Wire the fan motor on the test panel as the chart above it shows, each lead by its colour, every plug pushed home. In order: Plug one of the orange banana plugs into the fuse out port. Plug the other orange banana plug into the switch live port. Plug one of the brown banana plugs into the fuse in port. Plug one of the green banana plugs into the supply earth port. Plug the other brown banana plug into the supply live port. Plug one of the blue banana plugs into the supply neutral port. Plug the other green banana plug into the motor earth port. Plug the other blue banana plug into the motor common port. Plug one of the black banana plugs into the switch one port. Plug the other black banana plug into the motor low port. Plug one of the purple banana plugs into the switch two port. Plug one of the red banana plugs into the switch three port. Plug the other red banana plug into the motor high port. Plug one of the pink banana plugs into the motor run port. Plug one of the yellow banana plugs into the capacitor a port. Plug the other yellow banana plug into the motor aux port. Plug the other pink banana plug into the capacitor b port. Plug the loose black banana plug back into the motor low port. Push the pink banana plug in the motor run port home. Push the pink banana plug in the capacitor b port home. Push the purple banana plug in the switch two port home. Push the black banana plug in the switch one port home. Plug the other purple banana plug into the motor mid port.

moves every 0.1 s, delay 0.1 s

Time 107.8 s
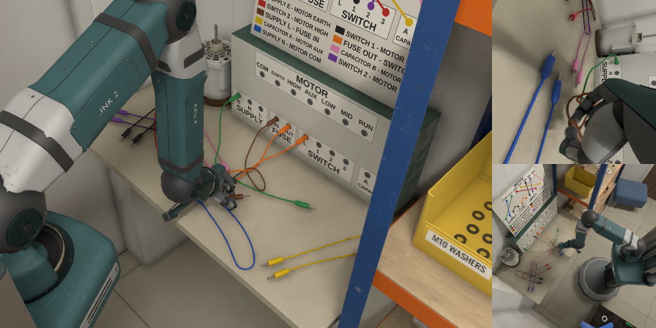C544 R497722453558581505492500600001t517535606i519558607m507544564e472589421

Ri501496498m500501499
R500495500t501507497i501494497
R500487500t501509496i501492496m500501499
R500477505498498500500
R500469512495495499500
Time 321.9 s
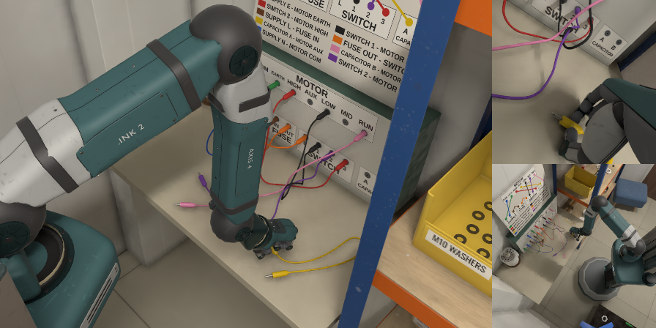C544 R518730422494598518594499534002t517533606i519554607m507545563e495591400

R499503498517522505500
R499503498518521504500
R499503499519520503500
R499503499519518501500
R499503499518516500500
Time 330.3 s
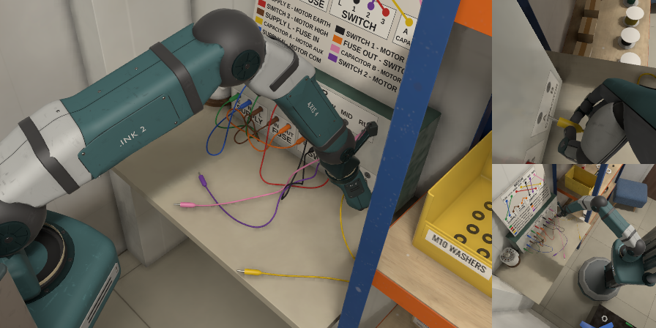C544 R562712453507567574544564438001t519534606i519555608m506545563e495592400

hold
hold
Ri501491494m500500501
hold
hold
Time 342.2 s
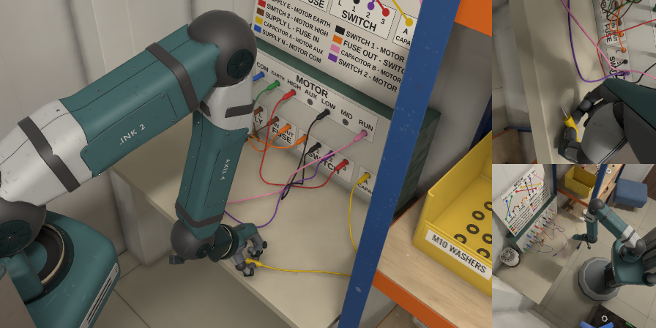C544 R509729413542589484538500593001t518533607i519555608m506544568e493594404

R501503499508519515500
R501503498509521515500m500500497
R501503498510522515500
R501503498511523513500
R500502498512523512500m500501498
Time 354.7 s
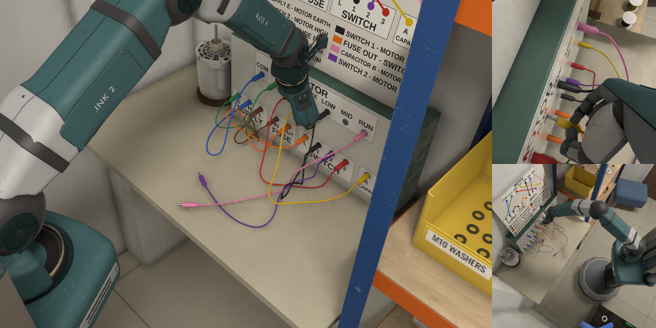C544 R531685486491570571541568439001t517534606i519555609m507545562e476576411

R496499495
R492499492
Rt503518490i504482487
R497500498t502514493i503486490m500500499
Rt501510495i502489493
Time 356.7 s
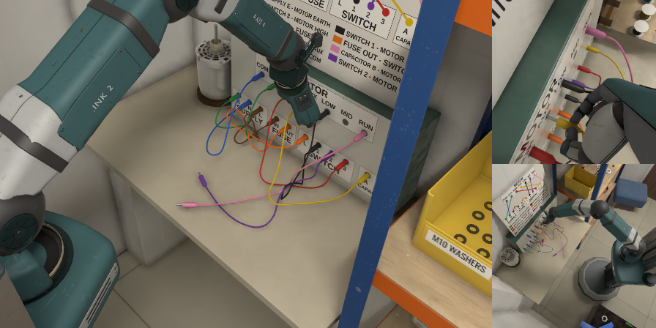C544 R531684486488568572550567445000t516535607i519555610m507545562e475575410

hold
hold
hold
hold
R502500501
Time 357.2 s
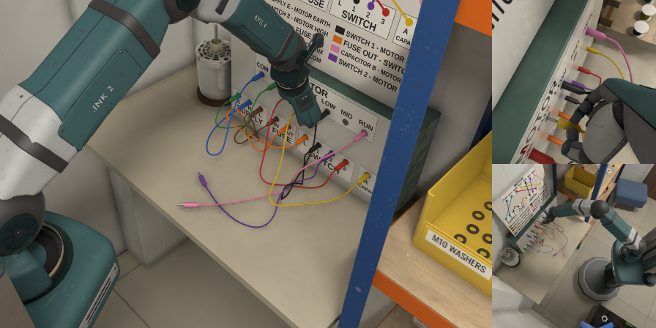C544 R531685486488568572550567445000t515535606i518555610m507545562e476575410

R497500497
R493500493
R492500493
hold
Rt503517490i504483487
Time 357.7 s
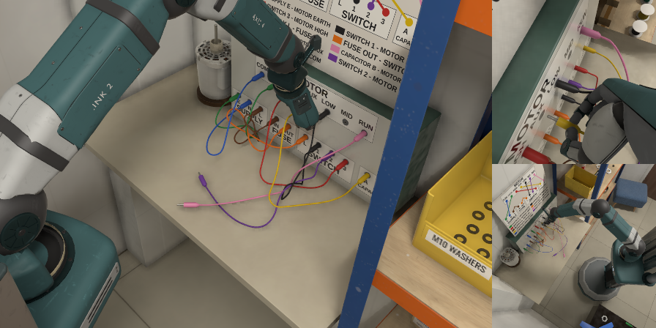C544 R529684483488568572550567445000t517535607i518554610m507545562e475573409

Rt502513493i503487491m500500499
Rt502510495i502489493
hold
R502501502499500501500
R505502506t502513493i499488491m500500501
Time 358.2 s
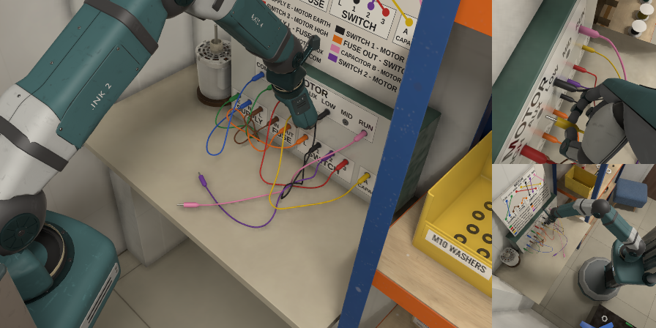C544 R529685483488568572550567445001t517534607i523554610m507545562e475573409

R506502508499500501500t503515491i498487490
Rt503517490i500485489
Rt502513493i502487492
Rt501511494i502489493
hold
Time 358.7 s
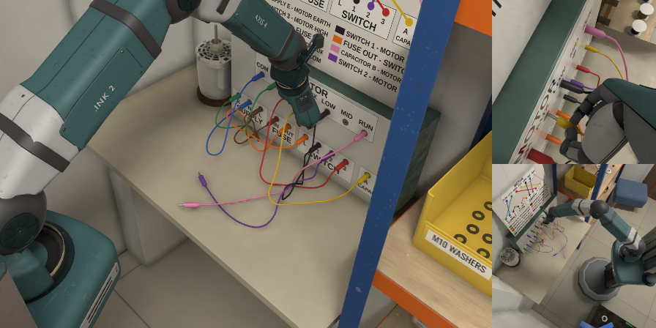C544 R531685485487569571549567444000t517534607i520554609m507545563e475575410

Rt502513493i501487491
R501499502t502515492i500486490
Rt503517491i501484489
R501500502t503518489i503482487
Rt503517490i503483488
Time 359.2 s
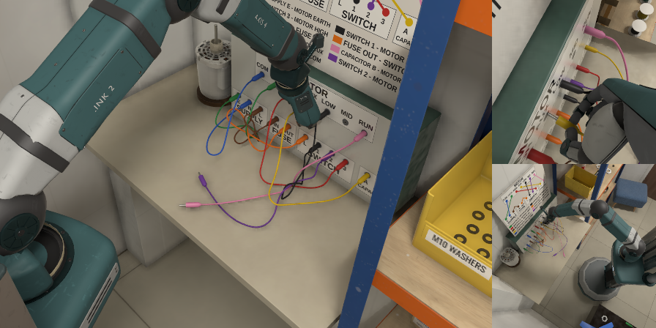C544 R531685486487569571549567444000t517534607i519554610m507545563e475575410

Rt503515492i503486490
R501501502t503517491i503484489
Rt503518489i504482487
R502500502t503520488i504481486
Rt504521487i505480485
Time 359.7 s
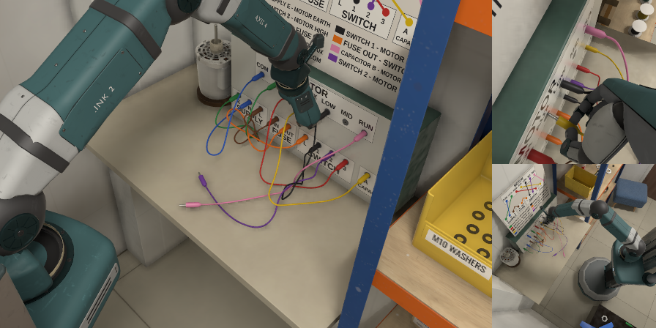C544 R531685486487569571549567444000t516534607i519554610m507545563e476576411

R500500502
R499500501i505480484
R500501501
R499501501
R498501501
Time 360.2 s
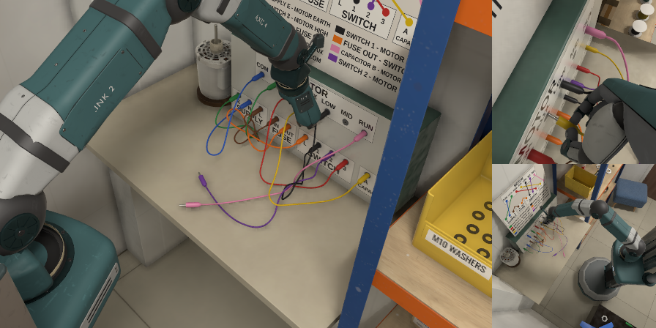C544 R531685486487569571549567444000t516534607i519554610m507545563e476576410

R499501502
Rt503517490i504483488
R501500502t503513493i503487491m500500499
R501500503
R501500502t502511495i502489493
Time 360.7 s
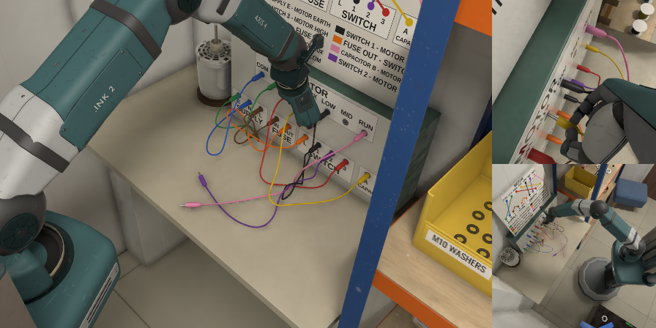C544 R531685486487569571549567444000t516534607i518554610m507545562e476576411

Rt503513493i503487491
R502499502t502515492i502485490m500500501
Rt502517490i501484488
R502500503t503518489i503482487
Rt504520488i504481485
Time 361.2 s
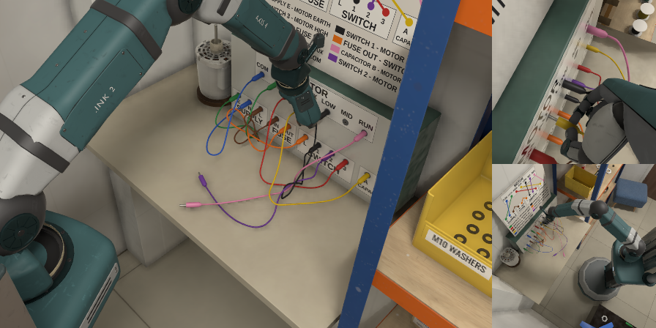C544 R531685486487569571549567444000t516535607i519554610m507545562e476576411

R502500503500499500500t504521487i504480484
hold
R502500503500499500500
hold
hold
R502500503500499500500
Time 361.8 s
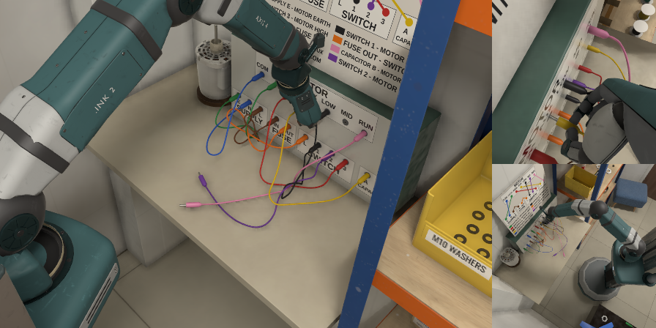C544 R532685487487569571550566444000t516535607i519555610m507545563e476577411

R502500502
R501500502
R500500502
hold
R500499501
hold
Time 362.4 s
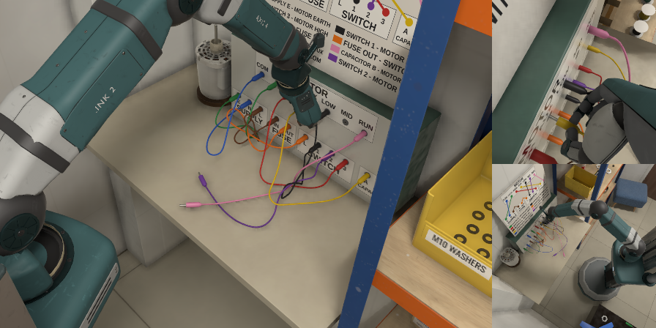C544 R531685487487569571550566444000t516535607i519554610m507545563e476576411

hold
R501500500
hold
R502499501
R502500502
hold
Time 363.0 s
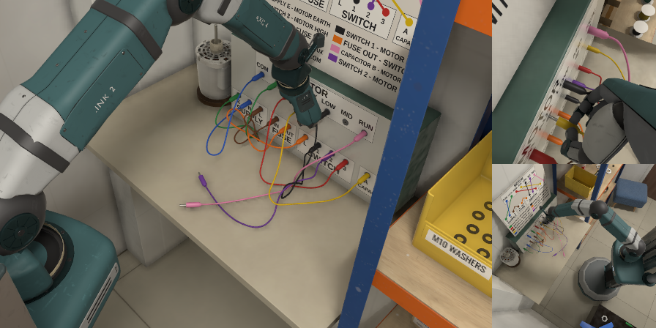C544 R532685486487569571550566444000t516535607i519554610m507545563e476576411

R502499501
R501500500
R501502500
hold
R499501501
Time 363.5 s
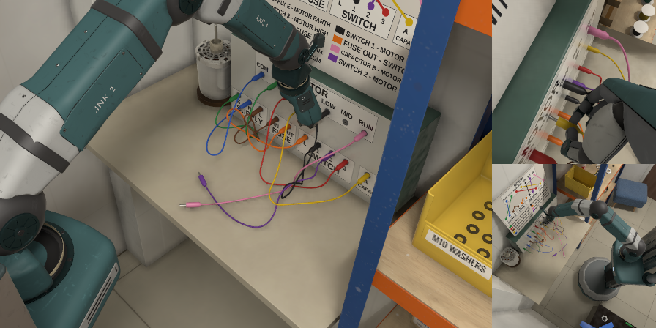C544 R532686486487569571550566444000t516534607i519554610m507545563e476576411

R499501500
R500501500
R501500501
R501500502
R502500503
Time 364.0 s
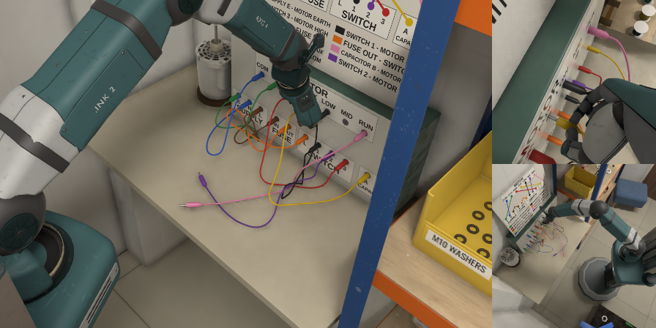C544 R532685486487569571550566444000t516535607i519554610m507545563e476576411

hold
R501501503
R500502502
hold
hold
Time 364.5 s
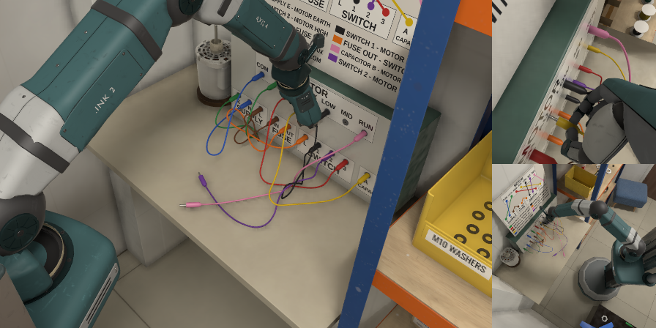C544 R532686487487569571550566444000t516535607i519554610m507545563e476577411

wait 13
R500500502
R500500501
hold
R501500502
hold
R502500503
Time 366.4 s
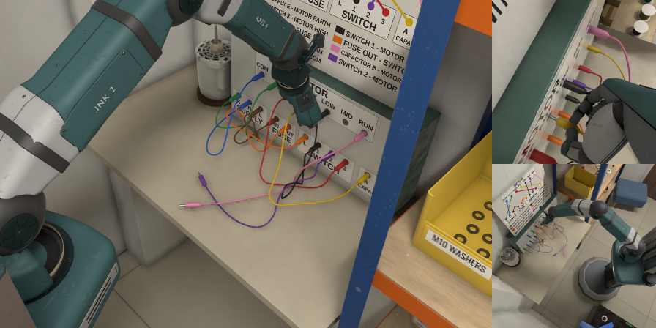C544 R531686487487569571550566444000t516535607i519554610m507545563e476577411

hold
R502498501
R501499501
R501501502
hold
hold
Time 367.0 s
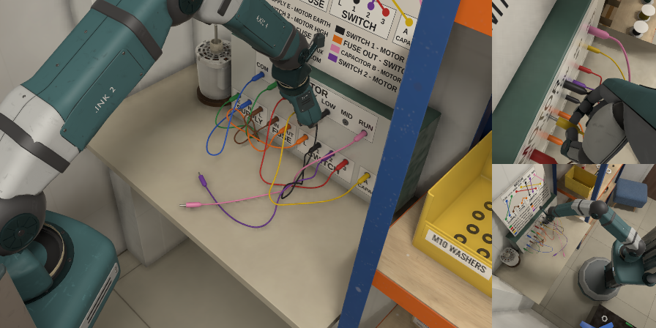C544 R532685487487569571550566444000t516535607i519554610m507545563e476577411

R502500503
hold
R502500501
R501500501
R501500502
hold
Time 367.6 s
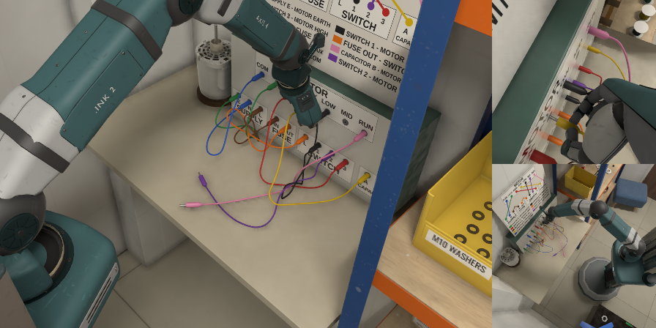C544 R532685487487569571550566444000t516535607i519554610m507545563e476577411

R502499503
hold
R502500502
R502501501
R502500501
hold
R501500502
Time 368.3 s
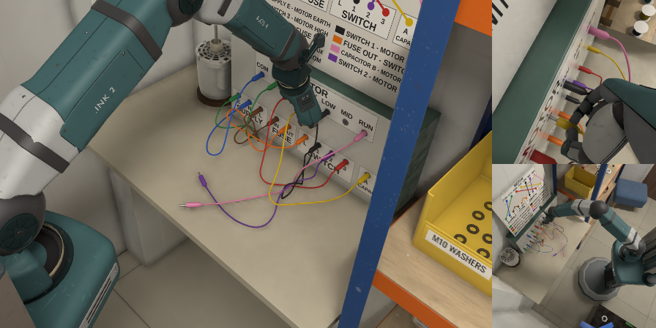C544 R532685486487569571550566444000t516535607i519554610m507545563e476577411

R502500503
hold
R502500502
R501501501
R501501502
hold
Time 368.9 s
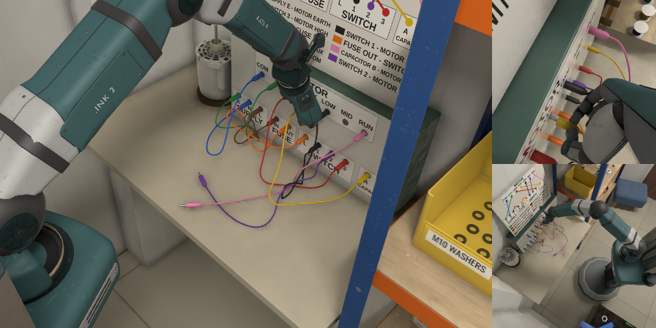C544 R532685487487569571550566444000t516535607i519554610m507545563e476577411

R501500503
hold
R502500503
R501502502
R500503502
hold
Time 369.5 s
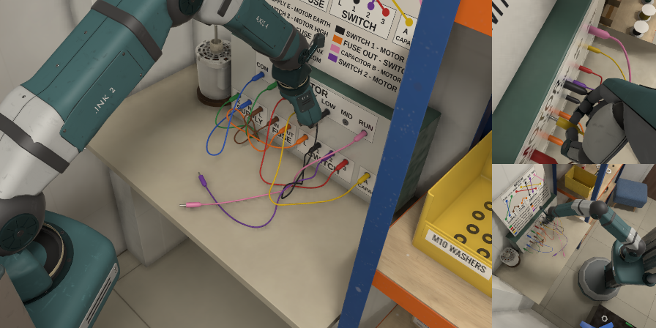C544 R532686487487569571550566444000t516535607i519554610m507545563e476577411

hold
hold
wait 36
R500501501
R500500501
R500500502
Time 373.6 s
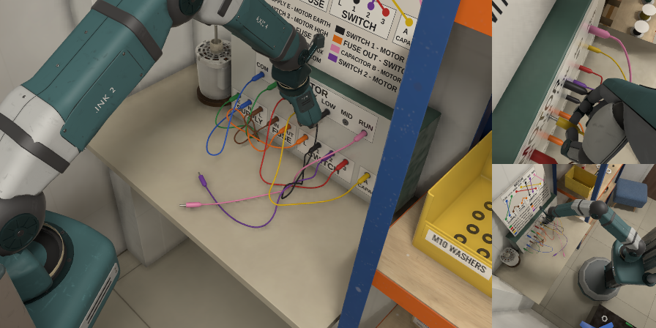C544 R532686487487569571550566444000t516535607i519554610m507545563e476577411

R501500503
hold
R502500503
hold
R501498502
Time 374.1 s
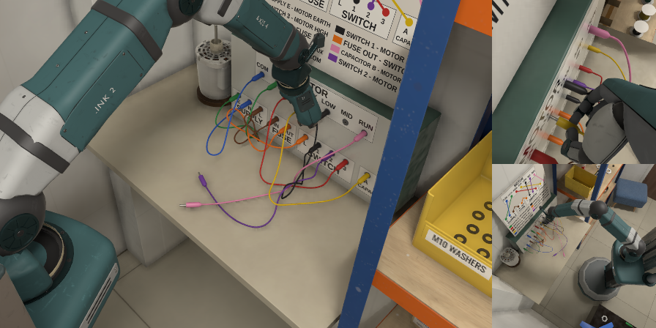C544 R532686487487569571550566444000t516535607i519555610m507545563e476577411

R501497502
R501497501
R501497500
R501497500
R501497499
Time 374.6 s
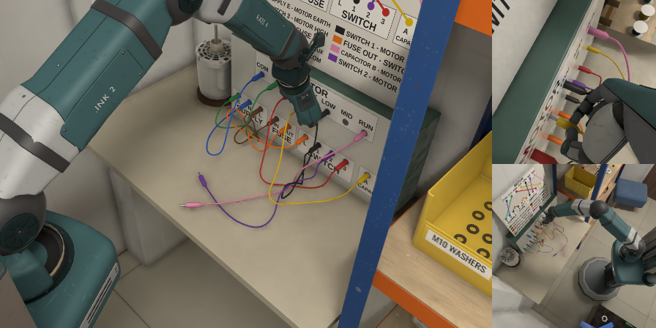C544 R532685487487569571550566444000t516535607i519555610m507545563e476576411

R501498498
R502498499
R503499500
R503499501
R503498501
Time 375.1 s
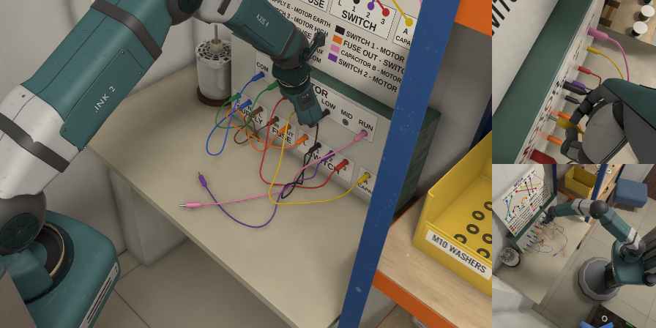C544 R532685486487570571550566444000t516535607i519555610m507545563e476576411

R502498501
R502499502
hold
R503499503
R503499502
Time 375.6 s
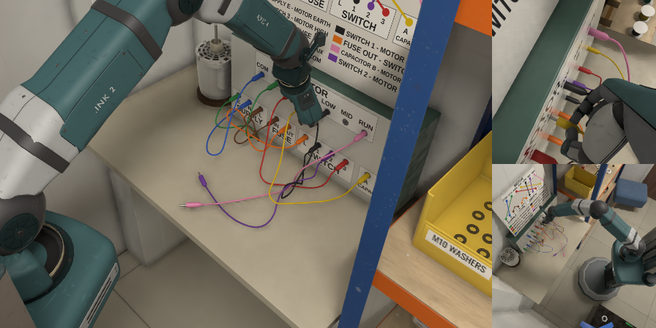C544 R532685487487570571550566444000t516535607i519555610m507545563e476577411

R503500500
R502500500
hold
hold
R501500501505504498500
R501500501509508496500
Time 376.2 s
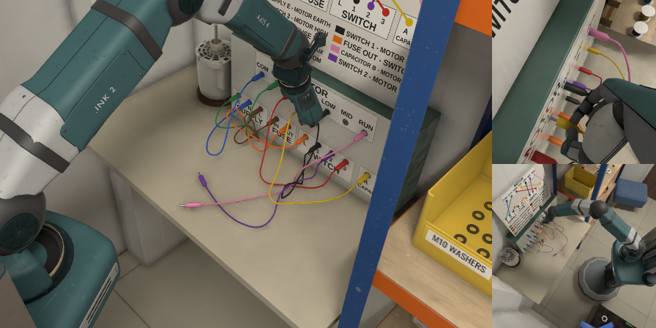C544 R532685487488569571550566444000t516535607i519555610m507545563e476576411

R501500501512511496500
R501500500512511496500
R501500500512511497500
R501499500512510498500
R503498501508507499500
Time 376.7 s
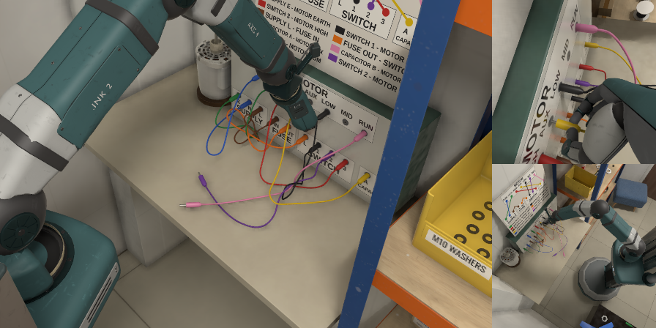C544 R533685487506554584544574450000t515535607i519555610m507545563e474573410

R504497503
R506496505
R508496506
R509496508
R509497508
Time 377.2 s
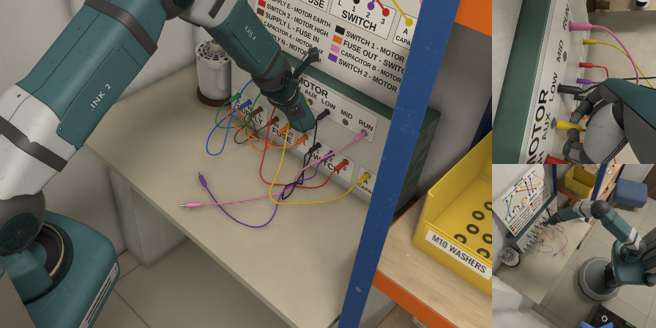C544 R534684488509550586542576451000t513535607i519555610m507545563e475574410

R509497509
R509497509
R509498509
R506498506501500499500
R504498505
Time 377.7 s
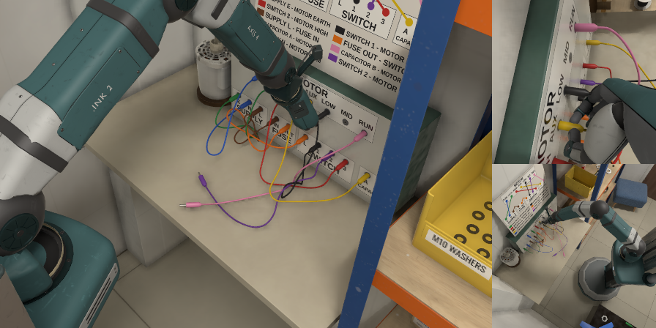C544 R535684489510550586542576451000t513535606i518555610m507545563e475575411

R503499503
R501500501
R500500500
R500500500
R500500500
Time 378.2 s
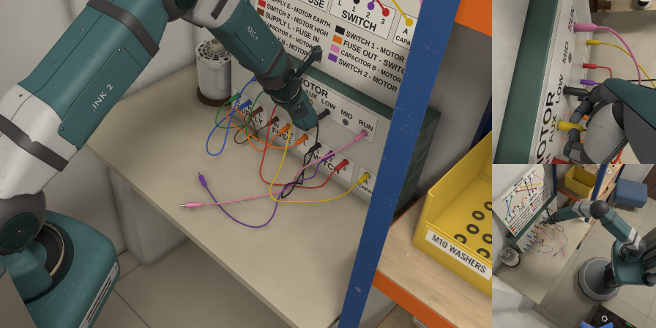C544 R535684489510549586542576451000t513535607i519555610m507545563e475575410

hold
hold
R500500500500500500500
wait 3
Rt506520488i504480485
Rt505512494i502489491m500499504
Rt505501498i500502496m500500507
Rt504496501i499508498m500499510
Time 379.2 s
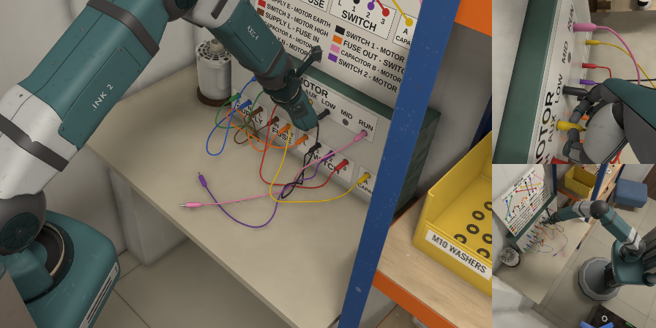C544 R535684489510550586542577451001t516534607i520557608m507544568e475575410

Rt503495501i498509498
Rt502495501i498508500m500499505
Rt501498499i498506500
Rt500500499
R499499497
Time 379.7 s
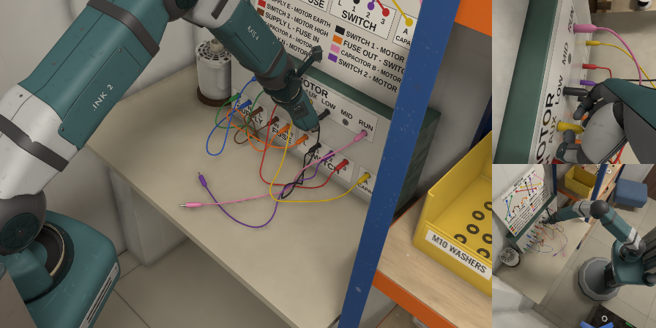C544 R535684489510550586542576451010t518530607i517566607m507543574e475575410

R498494490500501500500i499500500
R493488480i499499500
R484484467500501499500
R474484461498496497500i499498500
R462489462494482491500i500498500
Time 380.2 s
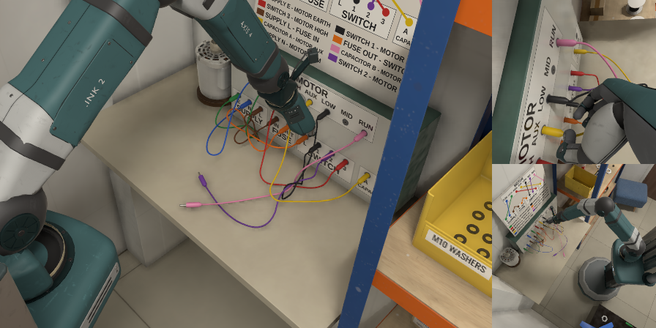C544 R528678474509551586546574452009t518530607i517565608m507543574e471564403

R457497468489469484500i500498500
R461505477485461480500
R467510485484458479500
R471513491484458478500
R473514493484458478500
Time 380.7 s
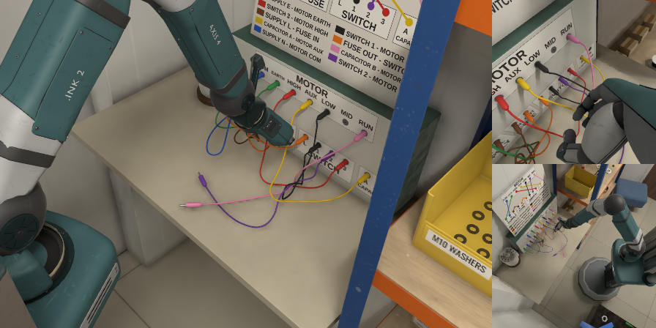C544 R510682464480571567589543482008t518530607i518564608m507543574e466557399

R474515493483457477500
R474515493483457476500
R474515494484457476500
R474515495484457476500
R474516495484456475500
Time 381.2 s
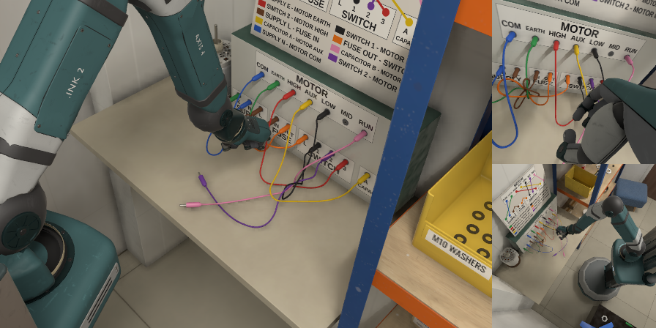C544 R497690458480595525588506547008t518530607i518564608m507543574e464558402

R475517496484455474500
R477518497484455474500
R478523500485457474500
R479532503487460475500
R479539503490467480500
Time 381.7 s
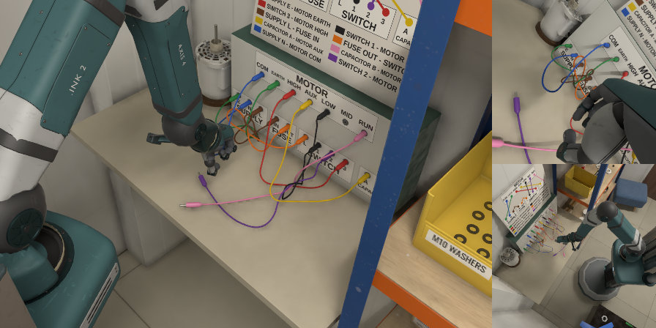C544 R488702455520598497529497596008t518530607i518564608m507543574e462565411

R478540500494479488500
R478535496498490496500
R482527495500496499500
R488518497500498500500
R494508499
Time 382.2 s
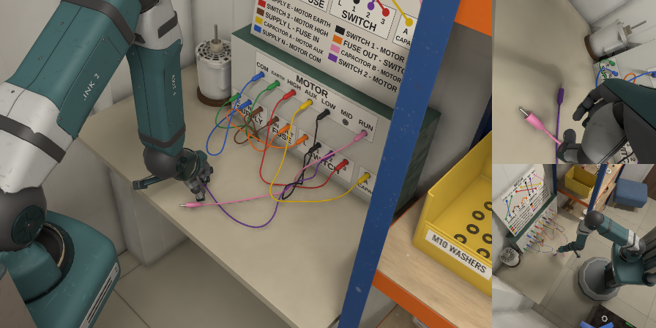C544 R479718454531595498507500600008t518530607i518564608m507543574e462579422

hold
hold
R499500500500500500500
R497502500t500498500i500501500
R492508498500499500500
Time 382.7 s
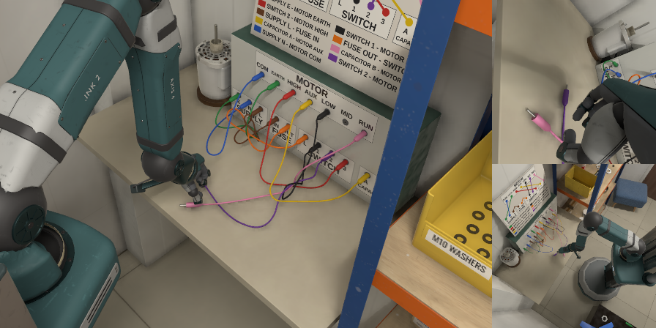C544 R478719454531595498507500600009t518529607i518564608m507543574e462580422

R489515497500498500500
R490522498500498500500i500501500
R493524499
R496520500
R498513500
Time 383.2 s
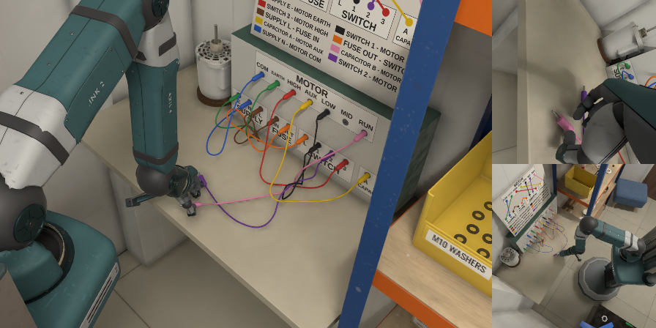C544 R474729453531595499505500600011t518528607i518565608m507543574e462589427

R499506500500500500500
hold
hold
Rt500505500i500496501
hold
Ri500496501
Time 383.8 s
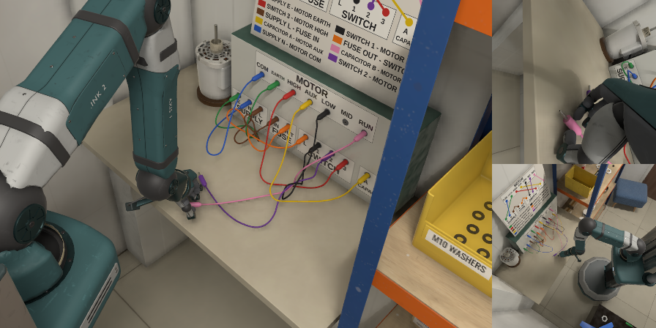C544 R474730453531595499505499600006t517532606i518563607m507543574e462590427

Ri500496501
Rt500501500i500496501
Ri500496501
Rt500496500i500496501
Rt500499500i500499500
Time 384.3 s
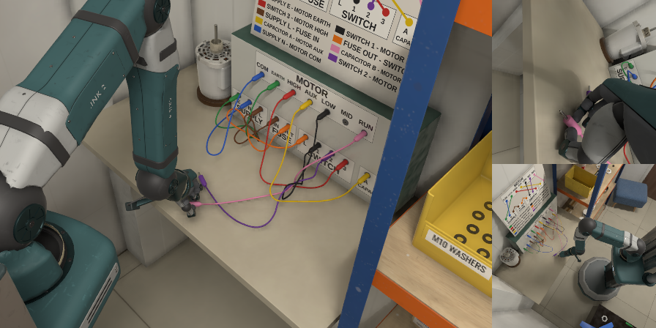C544 R474730453531595499505499600003t517533606i518558607m507543574e461590427

Rt500503498i500499499m500500498
Rt501507498i501497498m500500497
Ri501496498m500500497
Rm500500497
R501501499500502502500m500500497
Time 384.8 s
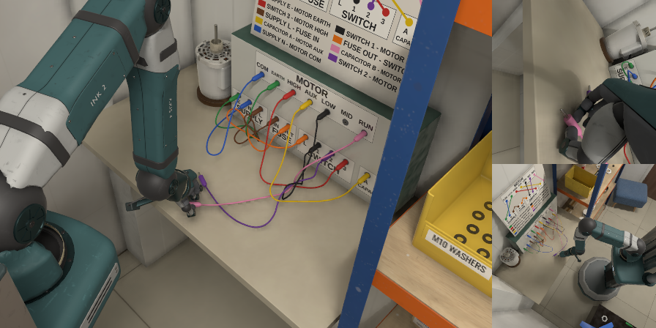C544 R474730453531595499505499600001t518535605i519558606m507543571e462591427

R501502500500508507500m500500497
R501502501501514512500m500500497
R501502502503519514500m500500497
R501501503504521515500
R501501503505522515500i500496499m500500497
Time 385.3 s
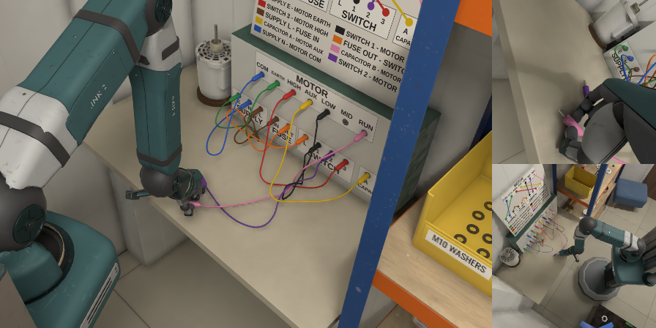C544 R473730454511599497529499596001t518535605i519557606m507543566e463589427

R502501502506522515500m500500497
R502501502507522514500t500503499i500497500m500501498
R501501502508521513500i501496499m500501498
R500501503510521512500i500497499m500501499
R500501502511521512500
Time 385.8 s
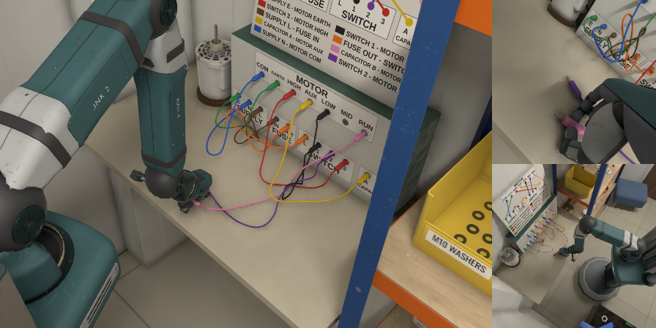C544 R473730456487599511563499577001t517535605i519557607m507545563e464591426

R500502503512520512500t501504499i501496498
R500502503513519511500
R500502503514518511500i501495498
R500502503515517510500
R500502503515515509500t500505499
